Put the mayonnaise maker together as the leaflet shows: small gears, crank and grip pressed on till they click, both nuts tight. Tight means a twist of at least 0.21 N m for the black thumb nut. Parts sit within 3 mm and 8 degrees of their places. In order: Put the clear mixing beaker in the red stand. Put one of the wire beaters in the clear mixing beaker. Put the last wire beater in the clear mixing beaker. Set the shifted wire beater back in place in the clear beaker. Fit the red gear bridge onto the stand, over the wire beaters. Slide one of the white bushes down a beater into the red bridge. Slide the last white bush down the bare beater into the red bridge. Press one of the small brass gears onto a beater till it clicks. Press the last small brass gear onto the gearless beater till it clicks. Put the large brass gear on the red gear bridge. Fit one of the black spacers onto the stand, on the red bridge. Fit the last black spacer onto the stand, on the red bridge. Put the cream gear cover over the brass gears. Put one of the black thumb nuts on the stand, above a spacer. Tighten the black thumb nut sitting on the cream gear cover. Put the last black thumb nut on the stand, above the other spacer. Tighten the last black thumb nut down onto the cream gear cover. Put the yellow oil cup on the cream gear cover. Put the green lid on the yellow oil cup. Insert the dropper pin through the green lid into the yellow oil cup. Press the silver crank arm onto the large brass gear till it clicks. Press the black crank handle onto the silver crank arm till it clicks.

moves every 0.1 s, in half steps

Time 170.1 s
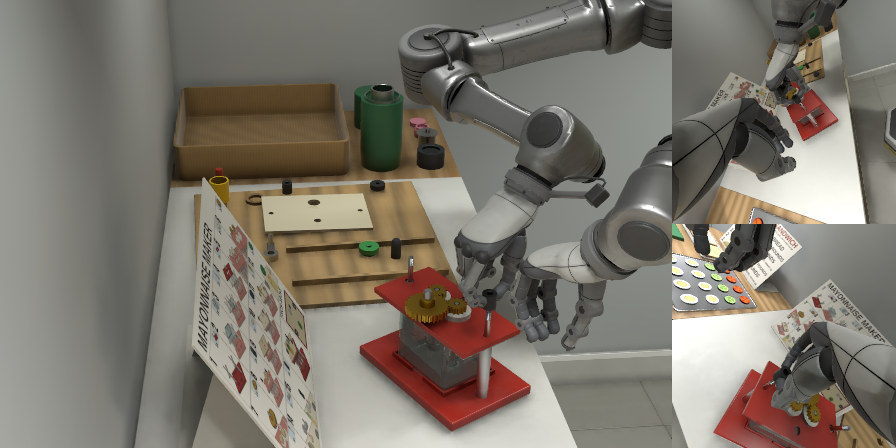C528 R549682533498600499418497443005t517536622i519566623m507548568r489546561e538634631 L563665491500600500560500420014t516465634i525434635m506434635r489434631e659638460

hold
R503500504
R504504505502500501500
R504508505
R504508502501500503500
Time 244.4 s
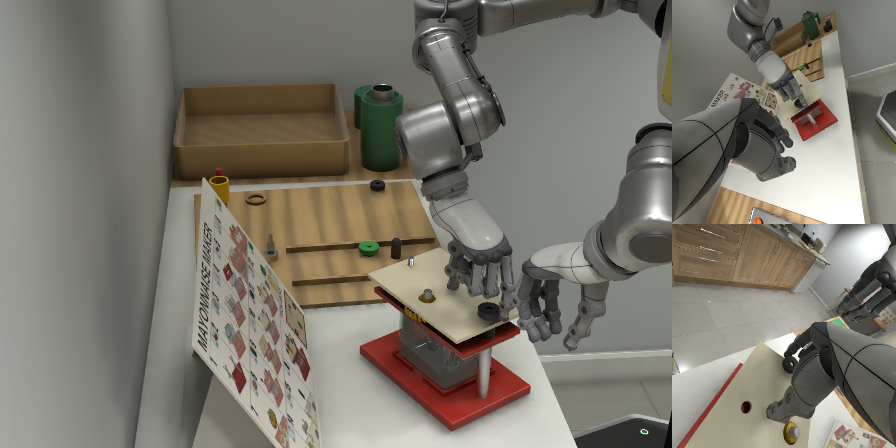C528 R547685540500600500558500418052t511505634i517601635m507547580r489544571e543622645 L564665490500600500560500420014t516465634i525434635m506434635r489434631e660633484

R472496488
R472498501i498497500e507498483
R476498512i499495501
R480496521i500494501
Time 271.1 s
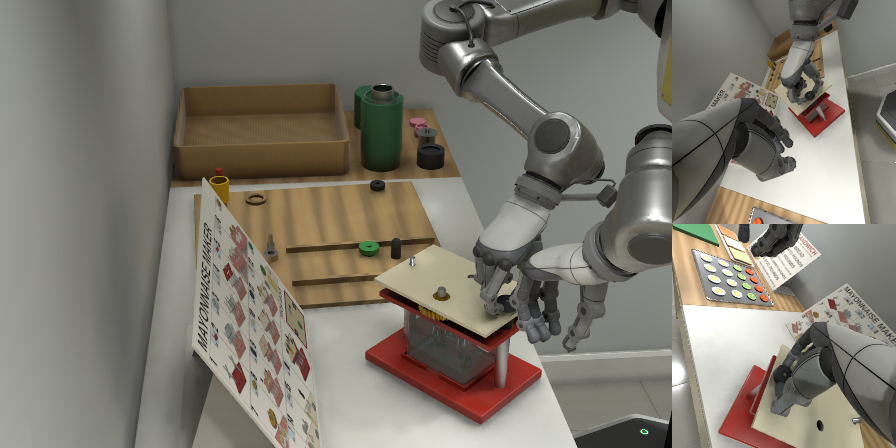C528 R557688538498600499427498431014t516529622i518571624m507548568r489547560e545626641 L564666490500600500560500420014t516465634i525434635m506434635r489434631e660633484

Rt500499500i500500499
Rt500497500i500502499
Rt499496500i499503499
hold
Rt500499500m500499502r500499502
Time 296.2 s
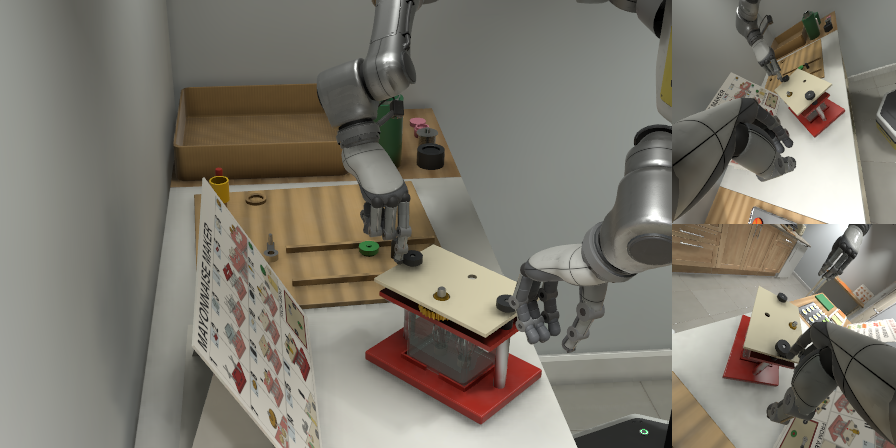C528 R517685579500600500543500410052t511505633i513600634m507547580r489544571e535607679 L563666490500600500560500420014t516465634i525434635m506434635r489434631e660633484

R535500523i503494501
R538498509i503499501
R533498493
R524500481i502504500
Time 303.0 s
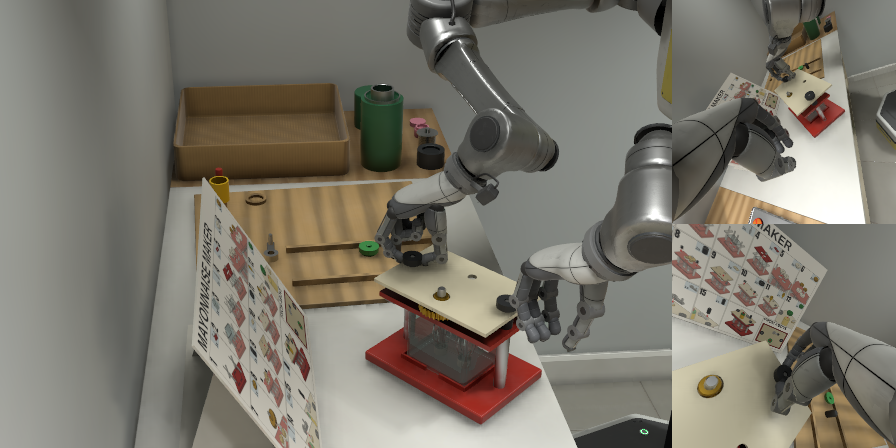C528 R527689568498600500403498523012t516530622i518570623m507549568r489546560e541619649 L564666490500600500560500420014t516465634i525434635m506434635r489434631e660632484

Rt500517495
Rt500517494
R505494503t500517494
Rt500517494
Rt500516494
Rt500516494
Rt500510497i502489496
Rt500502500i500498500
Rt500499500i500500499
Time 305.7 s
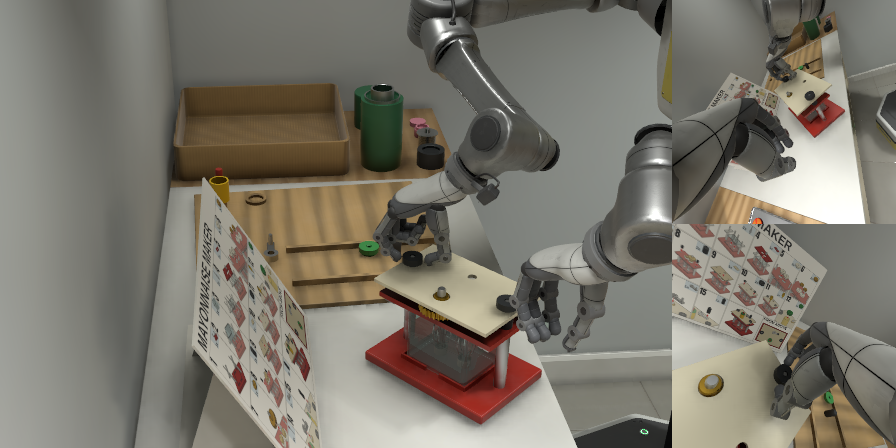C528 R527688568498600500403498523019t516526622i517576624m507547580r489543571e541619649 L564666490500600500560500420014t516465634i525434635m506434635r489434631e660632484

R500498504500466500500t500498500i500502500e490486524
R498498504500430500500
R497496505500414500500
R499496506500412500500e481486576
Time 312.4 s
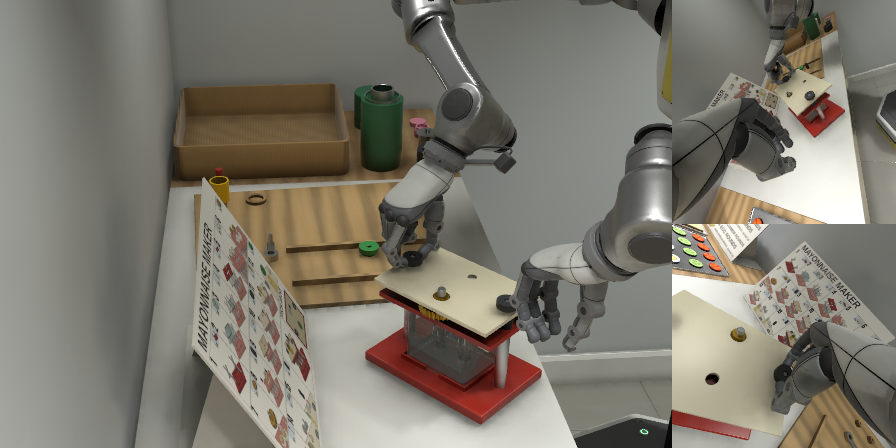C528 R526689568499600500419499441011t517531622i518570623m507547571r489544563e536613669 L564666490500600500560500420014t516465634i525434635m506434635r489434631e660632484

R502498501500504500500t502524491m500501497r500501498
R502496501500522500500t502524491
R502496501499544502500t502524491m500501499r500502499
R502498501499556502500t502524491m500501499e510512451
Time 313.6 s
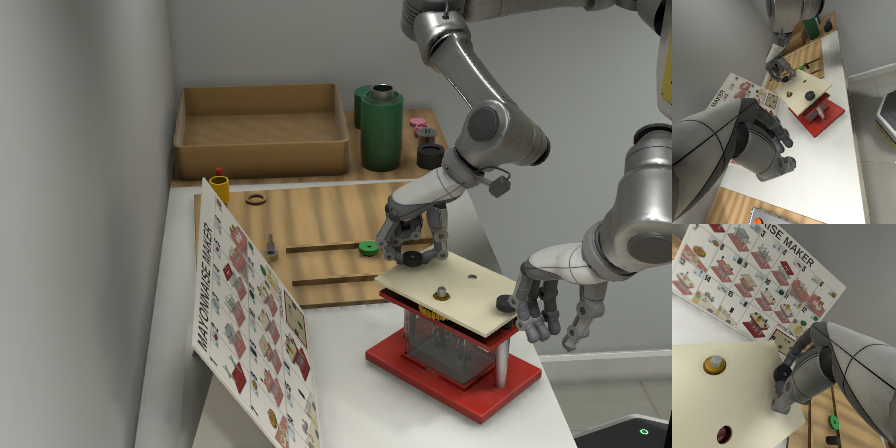C528 R527689568498600500400498499011t517531622i518570623m507549567r489547560e539617655 L564666490500600500560500420014t516465634i525434635m506434635r489434631e660632484

Rt501506498i501493498
Rt500499500i499500500
Ri500501500
hold
Rt500500499i500500499
Rt500498499i500502499
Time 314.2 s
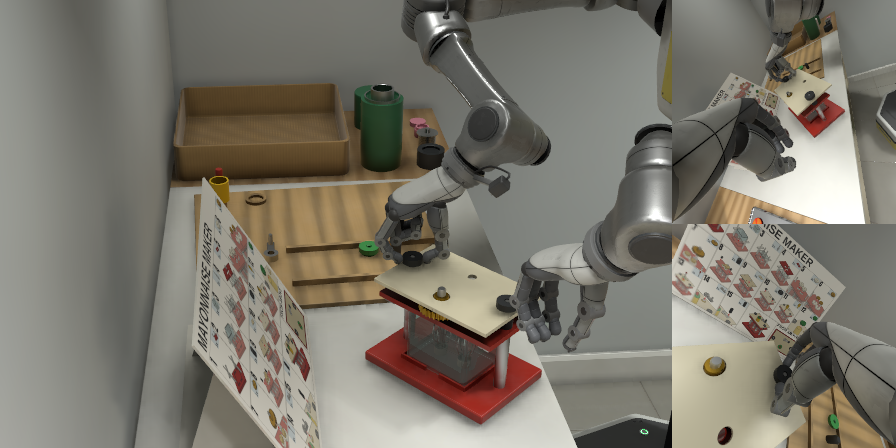C528 R527688568498600500400498499015t516529622i518573624m507549567r489547560e539617655 L564666490500600500560500420014t516465634i525434635m506434635r489434631e660632484

Rt500497499i500503499
Rt500497500
Rm500499504r500498503
Ri499501501m500499506r500499505
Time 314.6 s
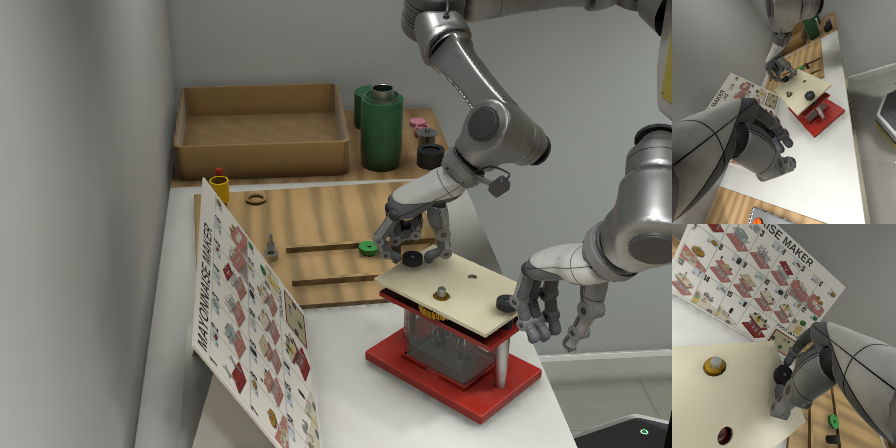C528 R527688568498600500400498499019t516526621i518575623m507548570r489546562e539617655 L564666490500600500560500420014t516465634i525434635m506434635r489434631e660632484

Rt500500501m500500507r500499506
Rm500500507r500499506
Rm500500506r500499505
Rm500499504r500498504
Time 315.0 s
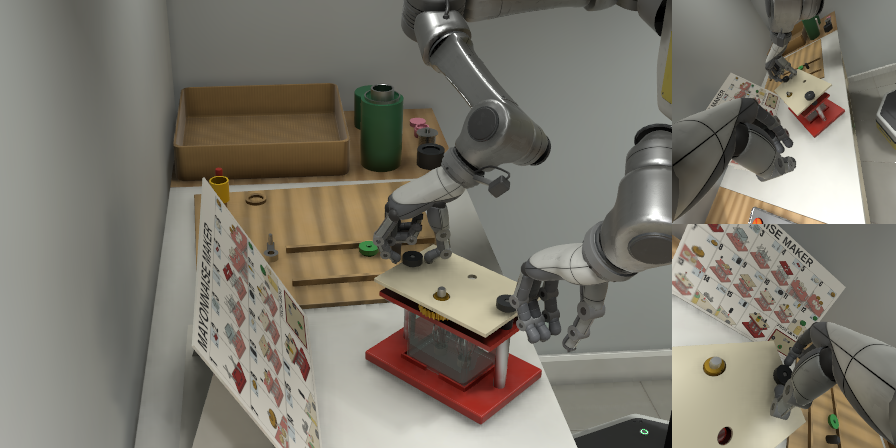C528 R527688568498600500400498499020t516526622i517576624m507547578r489544569e539617655 L564666490500600500560500420014t516465634i525434635m506434635r489434631e660632484

R501498503500494500500t500498500i500501500
R501500503500464500500i500502500m500500501e492488523
R500500504500434500500
R500498504498418499500
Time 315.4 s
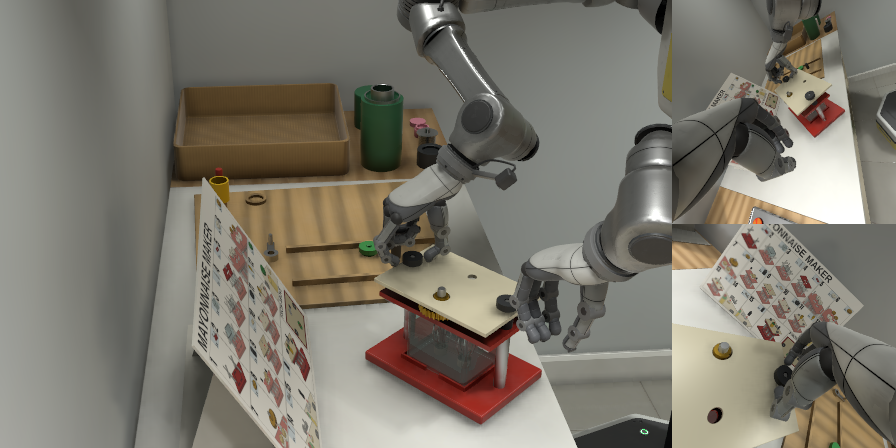C528 R526689568498600501405498468022t515524622i517578624m507547580r489543571e538615660 L564666490500600500560500420014t516465634i525434635m506434635r489434631e660632484

R500498504498414499500e486486570
R500498504498412499500
R501498503498412499500
R501498503497414496500
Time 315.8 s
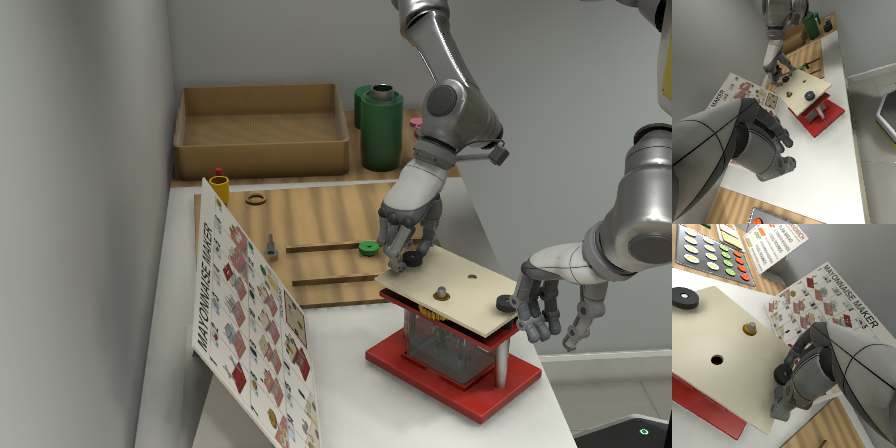C528 R526689568498600500443499418022t515524622i517578624m507547580r489543571e535612673 L564666490500600500560500420014t516465634i525434635m506434635r489434631e660632484

R501496503497420496500e501452512
R501496503496448498500
hold
hold
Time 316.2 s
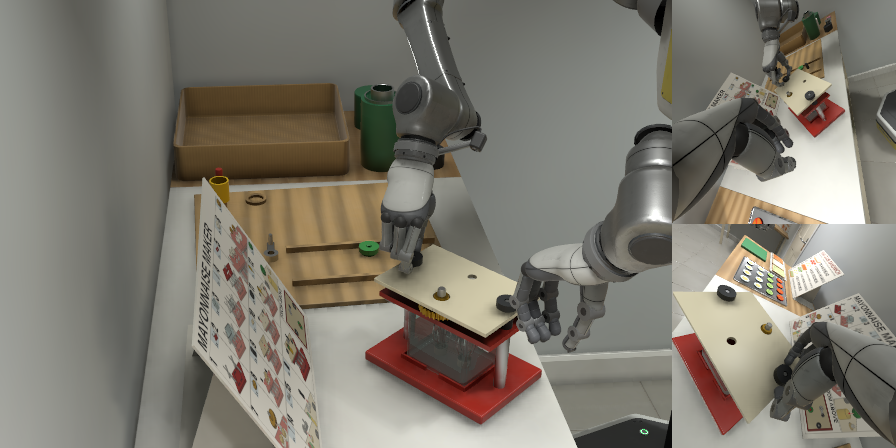C528 R526689568499600499470498405022t515524622i517578624m507547580r489543571e535605676 L564666490500600500560500420014t516465634i525434635m506434635r489434631e660632484

hold
R501496503t500502500i500498500
R501496503t501505500i501495500
hold
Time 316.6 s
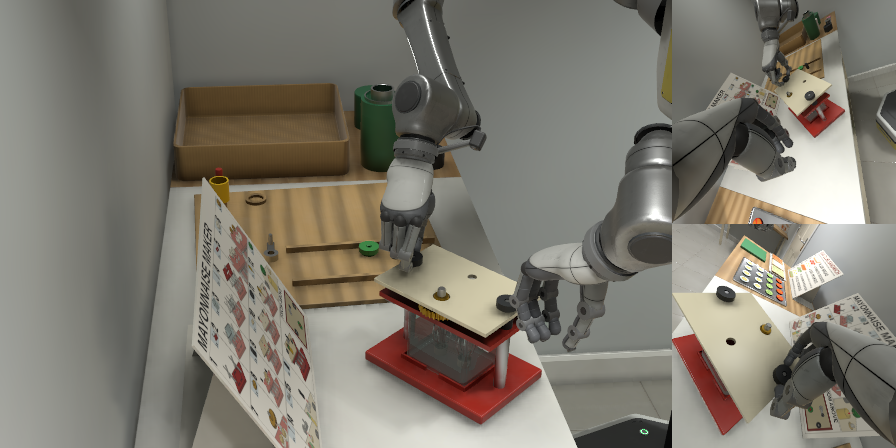C528 R526688568500600498470498405017t516527622i518575624m507547580r489543571e535604676 L564666490500600500560500420014t516465634i525434635m506434635r489434631e660632484

Rt501505500i501495500
Rt501505500i500495500
Rt500499500i500495500
Rt500504499i500495498
Rt501514496i502487494m500500497r500501498
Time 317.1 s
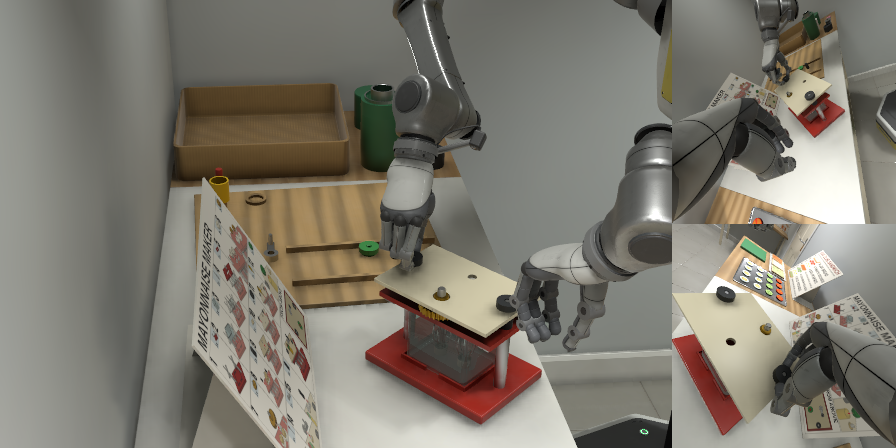C528 R526688568500600498470498405014t516529622i518571624m507547580r489543571e535604676 L564666490500600500560500420014t516465634i525434635m506434635r489434631e660632484

Rt502524492i504479489r500500497
Rt502525490i504477488m500500496r500500497
Rt503526490i505476488m500500497r500500497
Rt502525491m500500497r500500497
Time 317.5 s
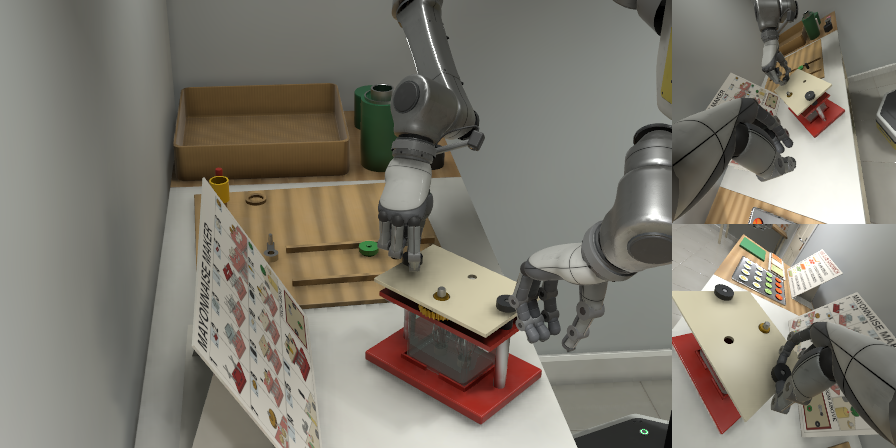C528 R525688568500600498469498405010t517532622i528569623m507547575r489543567e535604676 L563666490500600500560500420014t516465634i525434635m506434635r489434631e660632484

Rt503524491m500500497r500500497
Rt503525491m500500497r500501497
R501498503500504500500t503525491m500500497r500501497
R501498503500524500500t503525491m500500497r500501497
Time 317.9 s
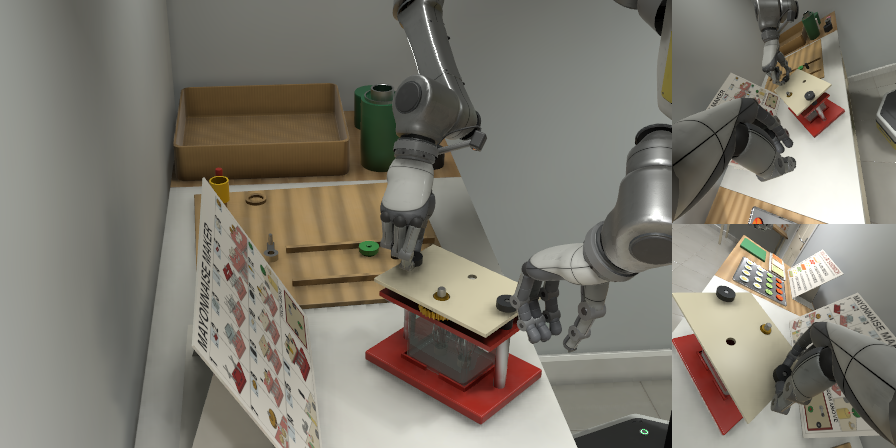C528 R526688568500600498469498405011t517531622i518570623m507547572r489544563e535605676 L564666490500600500560500420014t516465634i525434635m506434635r489434631e660632484

R503498504500544500500t503525490m500500497
R503496504499556502500t503525490m500501497r500501498
R501496503499558502500t503525491
R501496503499556502500t503525491r500502499e504520471
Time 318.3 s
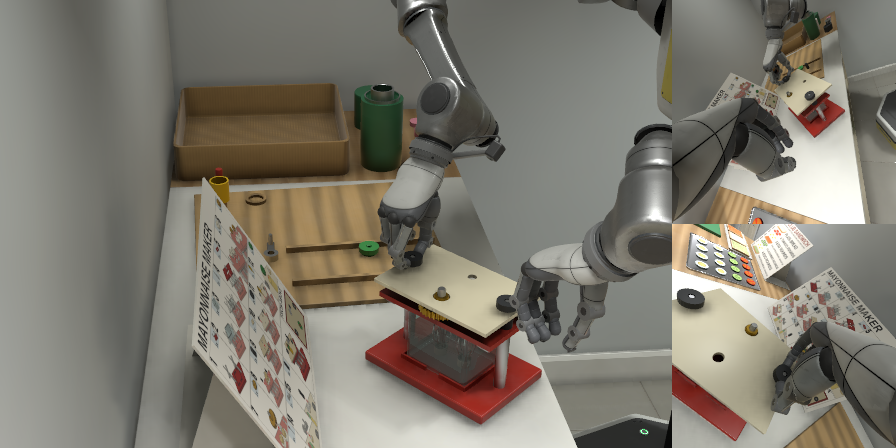C528 R526688568499600499437498423011t517531622i518570623m507548568r489545561e535612675 L564666490500600500560500420014t516465634i525434635m506434635r489434631e660632484

R503496504500552500500t503525491
R501496503500534500500t503525491
Rt503525491
R501496503t503525490
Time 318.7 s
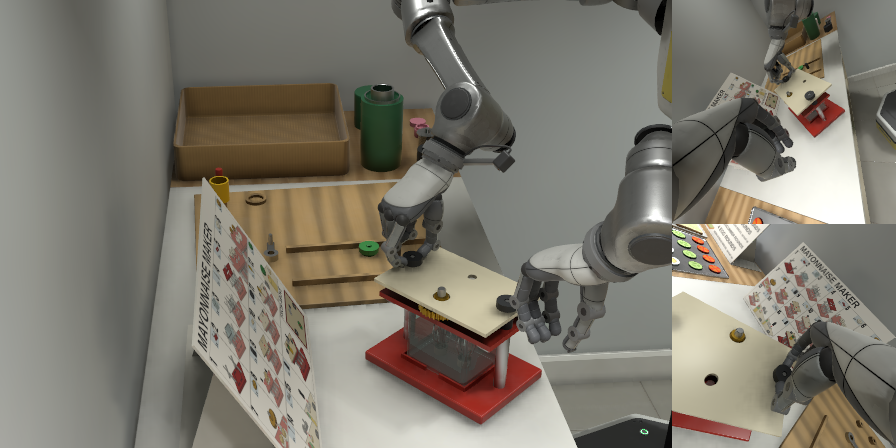C528 R526688568499600498419498441011t516531622i518569623m507548568r489547560e536614671 L564666490500600500560500420014t516465634i525434635m506434635r489434631e660632484

Rt503525490
Rt502519494i504482492
Rt500507499i501493498
Rt500499500i499500500
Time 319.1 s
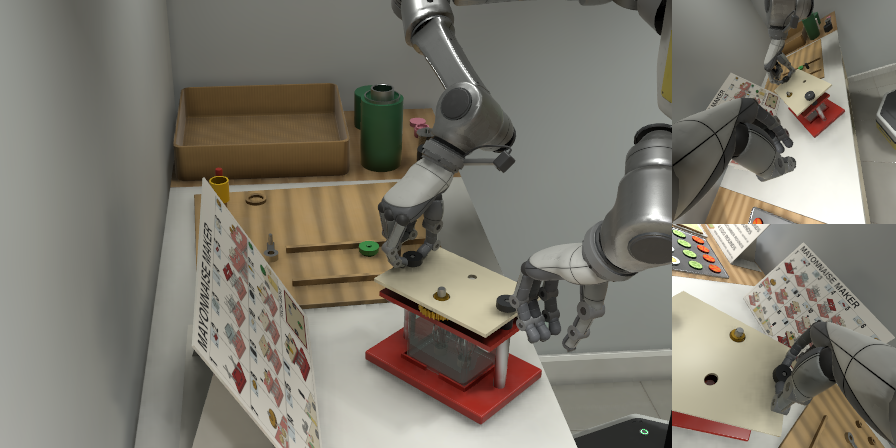C528 R526688568499600499419498441012t516531622i519570624m507548568r489547560e536614670 L564666490500600500560500420014t516465634i525434635m506434635r489434631e660632484

Ri499500500
Rt500500499i500500499
Rt500500499i500501499
Rt500498499i500503499
Rt499497500i499504500
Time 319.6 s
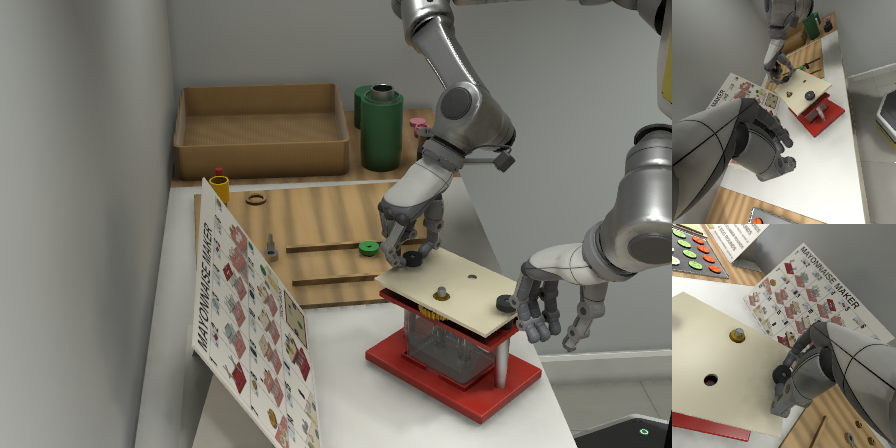C528 R526688568499600499420498441016t516528622i518572623m507548568r489547560e536614670 L564666490500600500560500420014t516465634i525434635m506434635r489434631e660632484

hold
Rm500499505r500498504
Rm500499506r500497507
Rm500500506r500497507
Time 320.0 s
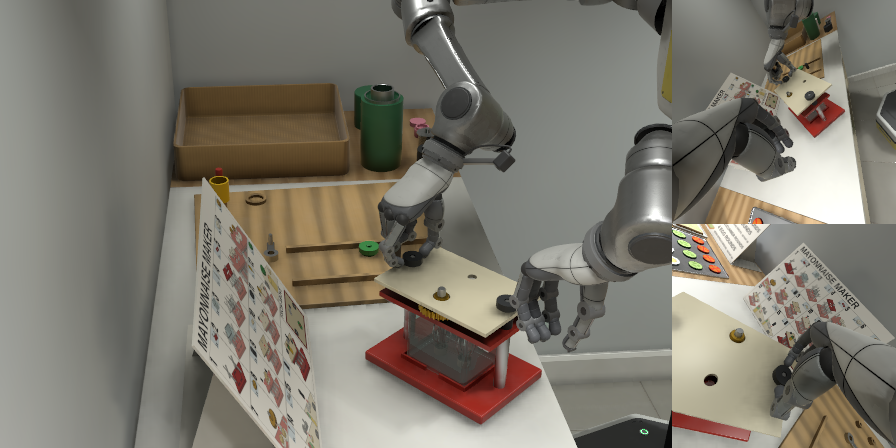C528 R526688568499600499420498441020t516525622i517575624m507547572r489545564e536614670 L564666490500600500560500420014t516465634i525434635m506434635r489434631e660632484

Rm500500507r500499506
Rt500501500r500500504
Rm499499504
Rt500502500i500498500m499500502r500500502
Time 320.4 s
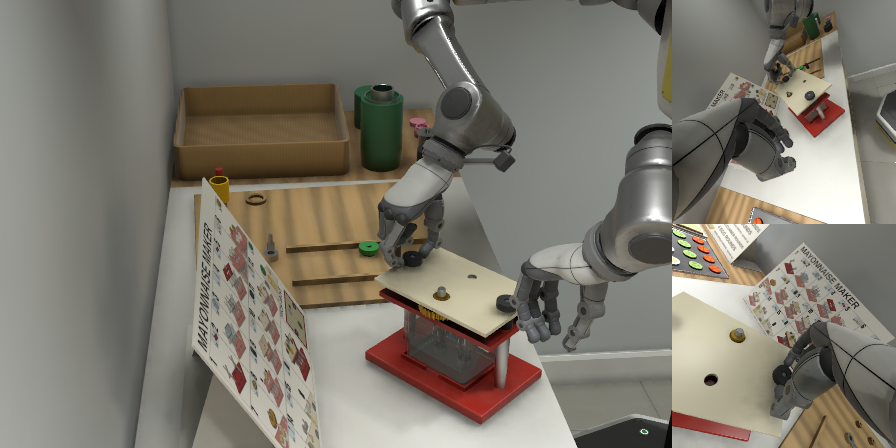C528 R526688568499600499420498441019t516526622i517575624m507547579r489544571e536614670 L564666490500600500560500420014t516465634i525434635m506434635r489434631e660632484

R503500504t501505500i501495500
R504500502502500501500m500500501
Rt501505500i501495500
Rt500503499i500496498
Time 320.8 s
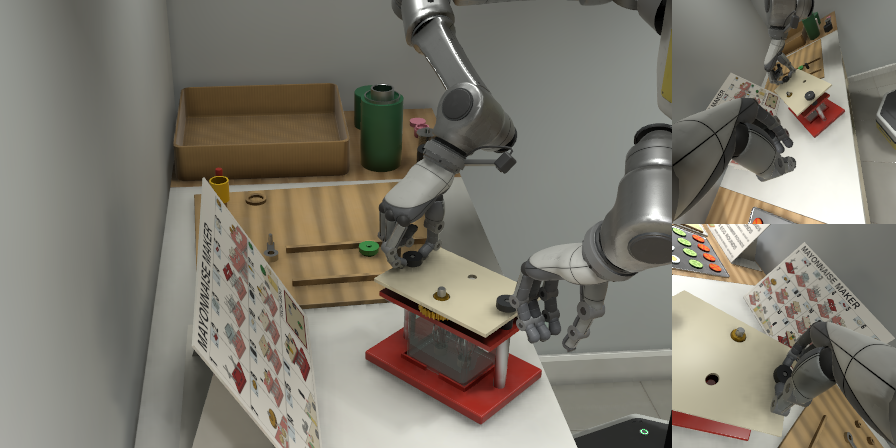C528 R526688568499600500420499441013t516530622i518571623m506547580r489544572e536614670 L564666490500600500560500420014t516465634i525434635m506434635r489434631e660632484

Rt501513496i502487494m500500497r500500497
Rt502522492i504479489
Rt502524491i504477488m500500496r500500497
Rt502524491i504477489m500500497r500500497
Rt502524492m500500497r500500497
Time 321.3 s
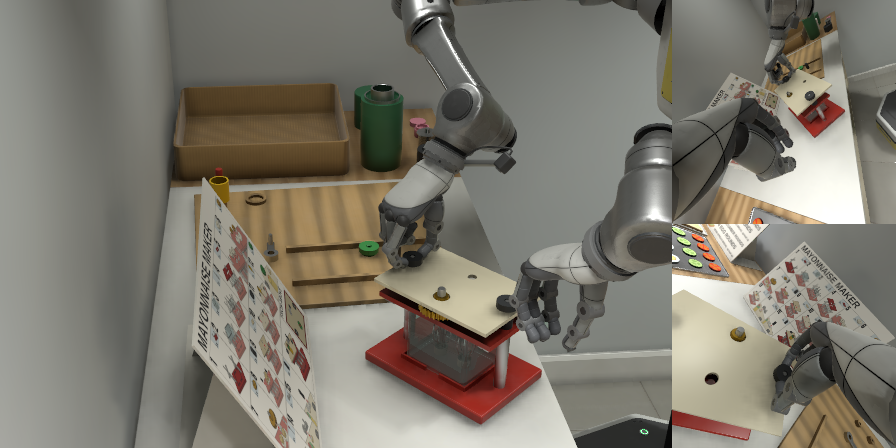C528 R526689568499600500419499441010t517531621i520570623m507547575r489544567e536614670 L564666490500600500560500420014t516465634i525434635m506434635r489434631e660632484

Rt502524492m500500497r500500497
Rt502524491m500500497r500500497
Rt502524491m500500497r500501497
Rt503524491m500500497r500501497
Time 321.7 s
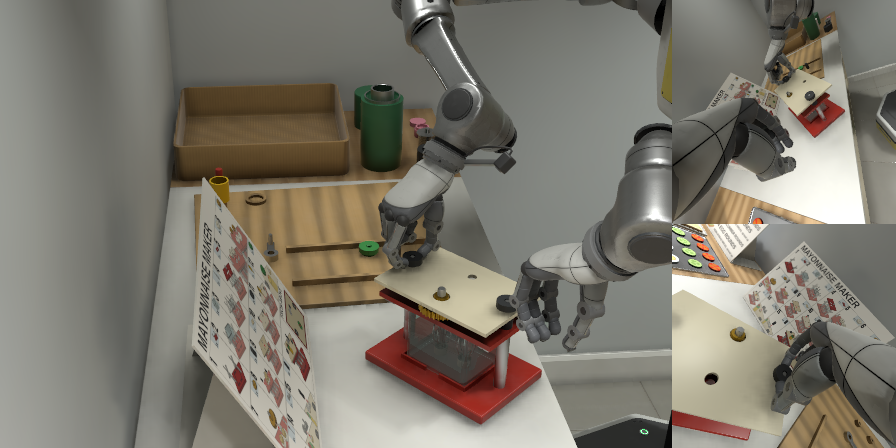C528 R526689568499600499419499441010t517531622i521570623m507547572r489544564e536614670 L564666490500600500560500420014t516465634i525434635m506434635r489434631e660632484

Rt503524491m501500497r500501497
R504498502500504500500t503524491m500501498r500501498
R504498502500524500500t503524491m500501498
R504498502500544500500t503524491m500501499r499502499e507506461
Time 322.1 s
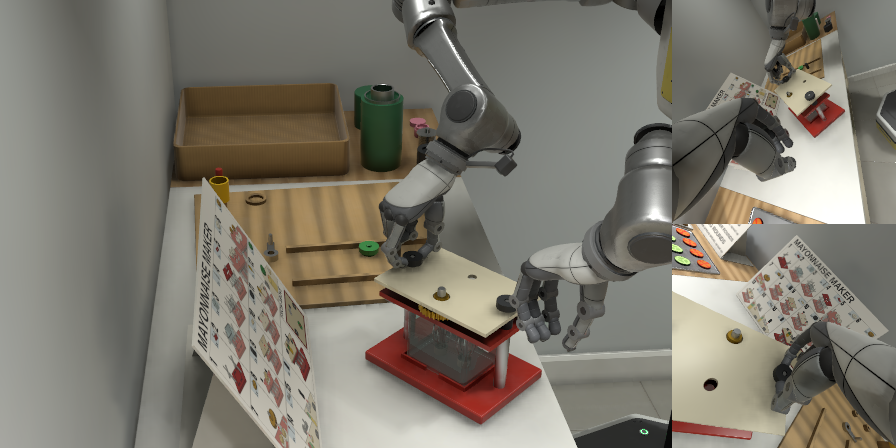C528 R526689568499600499413499451011t517532622i521570623m507548568r489546561e536615668 L564666490500600500560500420014t516465634i525434635m506434635r489434631e660632484

R504498500499554502500t503524491m500501499
R504496500499558502500t503524491
R504496500500558500500t503524491
R503498499502554501500e516510443
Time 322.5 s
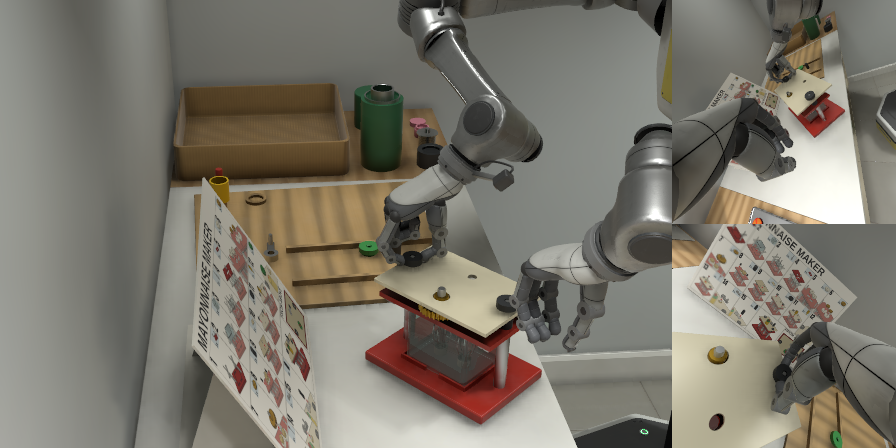C528 R527689568499600499401499484011t517531622i521570623m507549568r488547560e538617659 L564666490500600500560500420014t516465634i525434635m506434635r489434631e660632484

R502496501502534501500
R502496501502514501500
hold
hold
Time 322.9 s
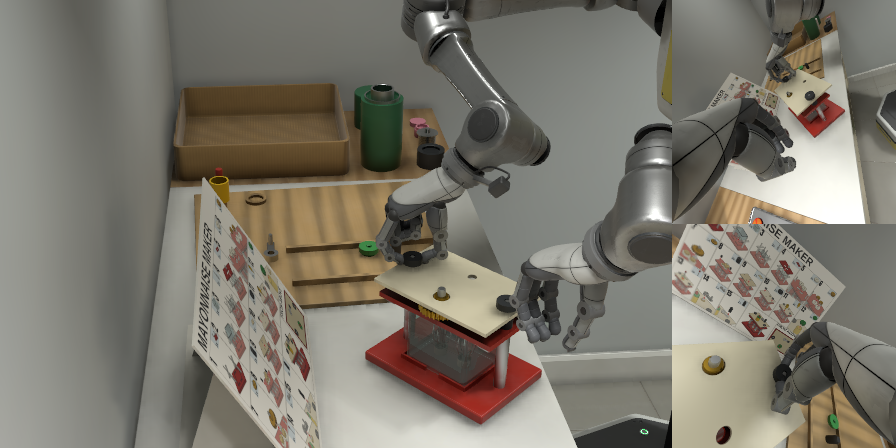C528 R527689568498600500400498499011t517531622i521570623m507549568r488547560e539617655 L564666490500600500560500420014t516465634i525434635m506434635r489434631e660632484

Rt503518494i501481491
Rt501506499i500494498
Rt500499500i499500500
Ri500501500
hold
Rt500500499i500500499
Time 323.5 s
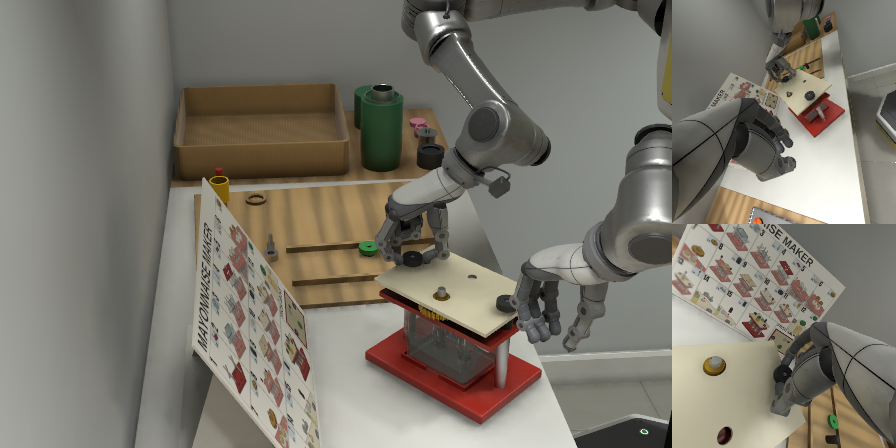C528 R527688568498600501400498499015t516529622i521572624m507549568r488547560e539617654 L564666490500600500560500420014t516465634i525434635m506434635r489434631e660632484

Rt500498500i500502500
Rt499496500i500503500
Ri500503500
Rt500499500i499502500m500499504r500498504
Ri498501500m500498507r500499505
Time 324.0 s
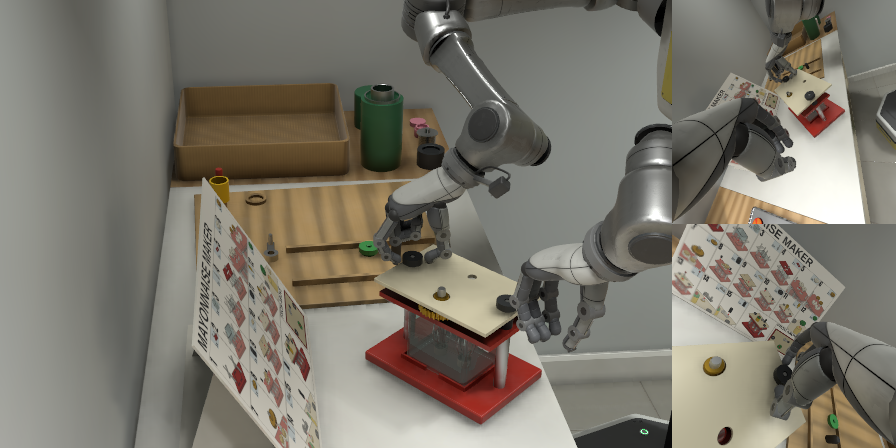C528 R527688568498600501400498500020t516526622i521575624m507548569r488546561e539617654 L564666490500600500560500420014t516465634i525434635m506434635r489434631e660632484

Ri497500500m500498508r501499506
Rm500500507r501499506
Rm500500505r500499505
Rr500498504
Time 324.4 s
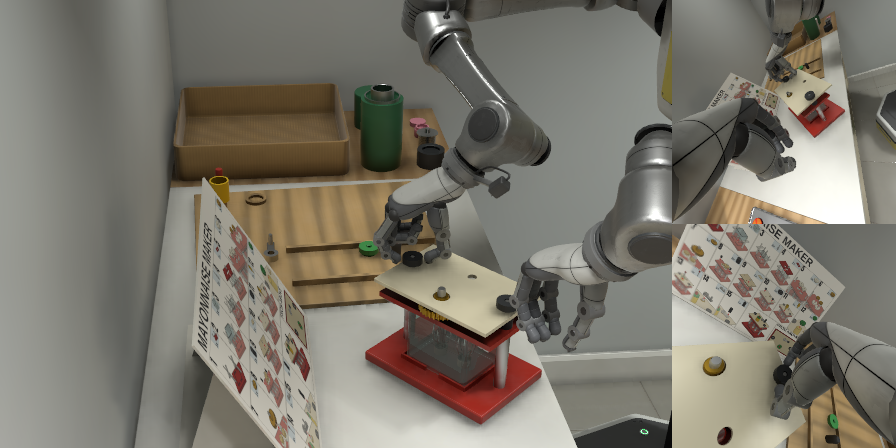C528 R527688568498600501400498500019t516526622i518575624m507547578r489545569e539617654 L564666490500600500560500420014t516465634i525434635m506434635r489434631e660632484

R503498504500496500500t499498500i499502500m500500502
R501498503498472499500
R500498504497444501500
R500498504497430501500i500501500e485486560
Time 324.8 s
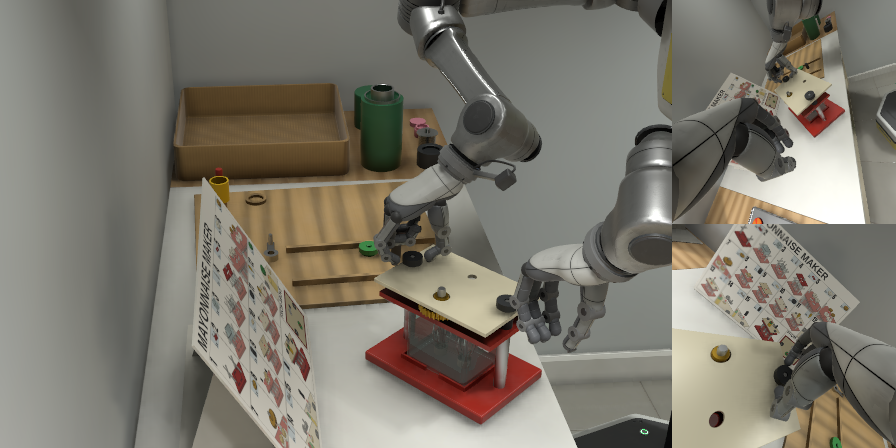C528 R527688568498600500404498473021t515524622i517577624m507547580r489543571e538616660 L564666490500600500560500420014t516465634i525434635m506434635r489434631e660632484

R502500505498428499500
R501498503498428499500
R501498503498428499500
R501498503498428499500e493482544
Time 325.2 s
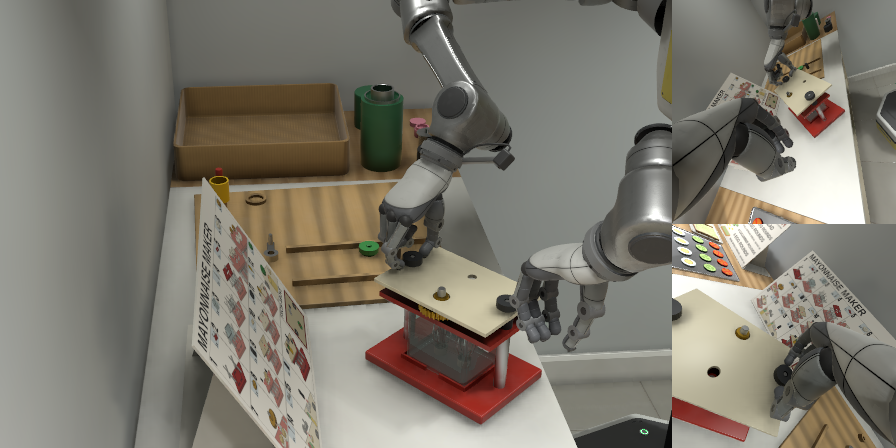C528 R527689568498600499430498429022t515524622i517578624m507547580r489543571e535614672 L564666490500600500560500420014t516465634i525434635m506434635r489434631e660632484

R501498503498432499500
R501496503498456499500
hold
hold
